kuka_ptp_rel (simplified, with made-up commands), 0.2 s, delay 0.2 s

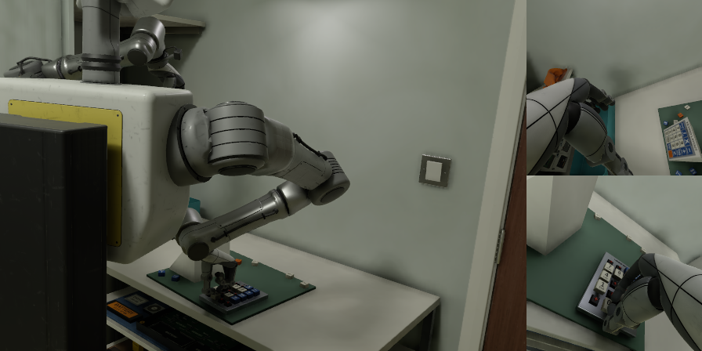R joints 71 28 -115 125 32 -99 156, 456 -62 42, 0 0 -100, 87 -49 0, 0, tips 18 40 121, 19 62 123, 7 47 73, -11 43 67. L joints 80 60 -46 128 71 -102 78, 593 160 492, 0 0 -100, -100 0 0, 104, tips 9 10 133, 25 -112 135, 6 -113 135, -11 -113 131. Torso joints 827. Base. Camera -667 -537 621, 93 30 -20, 32 -94 7

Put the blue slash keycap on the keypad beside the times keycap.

R: PTP_REL {A1 1.06, A2 -3.05, A3 -0.40, A4 -0.19, A5 -1.21, A6 0.60, A7 -2.82}
R: GRIP(13.5)
L: PTP_REL {A1 -0.06, A2 -0.05, A3 -0.08, A4 -0.10, A5 -0.11, A6 0.07, A7 -0.07}
